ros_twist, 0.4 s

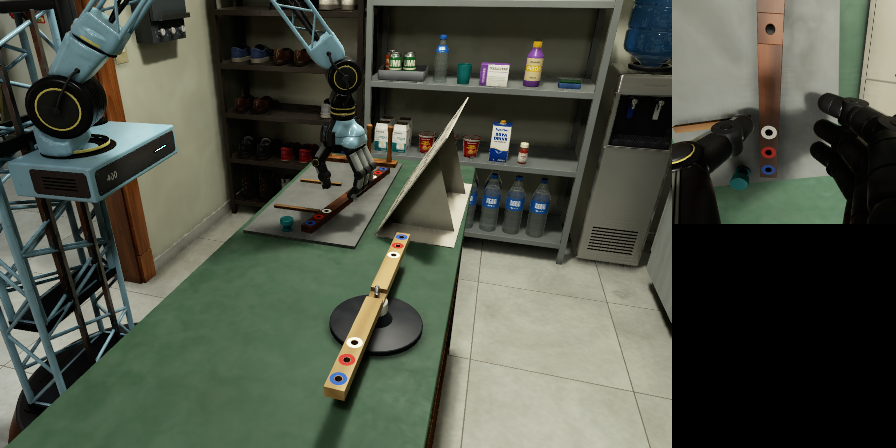R 641 215 91, -1 -1 -100, 96 -29 -1, 65, tips 0 -45 176, 30 43 178, 0 43 178, -30 43 178. Base. Camera 883 -958 574, -19 87 -45, 98 21 0

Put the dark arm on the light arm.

twist: {linear: {x: -0.023, y: 0.080, z: -0.048}, angular: {x: 0.01, y: 0.01, z: -0.03}}
gripper: {position: 0.065}
thumb: {thumb_x: 0.000, thumb_y: 0.000, thumb_z: 0.000}
index: {index_x: 0.000, index_y: 0.000, index_z: 0.000}
middle: {middle_x: 0.000, middle_y: 0.000, middle_z: 0.000}
ring: {ring_x: 0.000, ring_y: 0.000, ring_z: 0.000}
cmd_vel: {linear: {x: 0.000, y: 0.000}, angular: {z: 0.000}}
